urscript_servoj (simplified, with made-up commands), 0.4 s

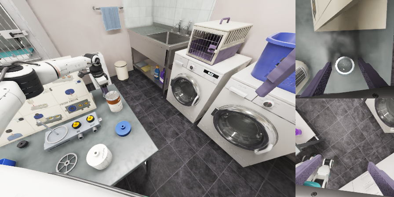R joints -18 137 34 98 -46 91 -150, 404 -308 335, 0 0 -100, 0 -100 0, 128. L joints 86 40 -101 47 -83 78 -33, 592 414 17, 0 0 -100, 64 77 0, 73. Torso joints 394. Base. Camera 149 17 506, 69 15 -71, 21 -98 0
right: servoj([-0.3135, 2.3842, 0.5980, 1.7132, -0.7950, 1.5843, -2.6155])
right: rq_move(0)
left: servoj([1.4959, 0.7059, -1.7599, 0.8249, -1.4505, 1.3578, -0.5783])
left: rq_move(110)
set_torso([0.394])
set_base([0.000, 0.000, 0.0000])

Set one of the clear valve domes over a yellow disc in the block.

left: rq_move(174)
